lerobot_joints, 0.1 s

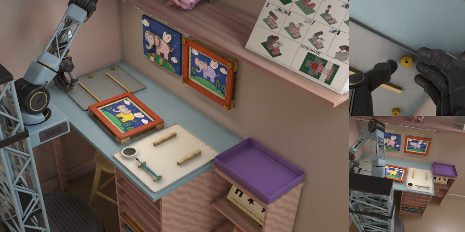R joints -10 47 48 118 -56 42 -17, 441 425 45, 0 0 -100, -38 93 0, 35, tips 0 -30 176, 30 28 178, 0 28 178, -30 27 178. Torso joints 474. Base. Camera -567 -1775 1482, 52 63 -58, 77 -64 0
{"j1.pos": -10.2, "j2.pos": 47.3, "j3.pos": 48.2, "j4.pos": 117.7, "j5.pos": -56.0, "j6.pos": 41.6, "j7.pos": -16.7, "grip.pos": 23, "thumb_x.pos": 0.0, "thumb_y.pos": -30.3, "thumb_z.pos": 175.9, "index_x.pos": 30.3, "index_y.pos": 28.3, "index_z.pos": 177.7, "middle_x.pos": 0.0, "middle_y.pos": 28.2, "middle_z.pos": 177.9, "ring_x.pos": -30.3, "ring_y.pos": 27.4, "ring_z.pos": 178.0, "t1.pos": 474.1, "forward.pos": 0.0, "left.pos": 0.0, "turn_left.pos": 0.0}

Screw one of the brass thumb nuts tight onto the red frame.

{"j1.pos": -11.1, "j2.pos": 48.1, "j3.pos": 46.9, "j4.pos": 117.8, "j5.pos": -57.1, "j6.pos": 40.5, "j7.pos": -15.7, "grip.pos": 23, "thumb_x.pos": 0.0, "thumb_y.pos": -30.2, "thumb_z.pos": 175.4, "index_x.pos": 30.3, "index_y.pos": 28.4, "index_z.pos": 177.7, "middle_x.pos": 0.0, "middle_y.pos": 28.5, "middle_z.pos": 177.9, "ring_x.pos": -30.3, "ring_y.pos": 27.8, "ring_z.pos": 178.1, "t1.pos": 474.1, "forward.pos": -0.1, "left.pos": 0.0, "turn_left.pos": 0.0}
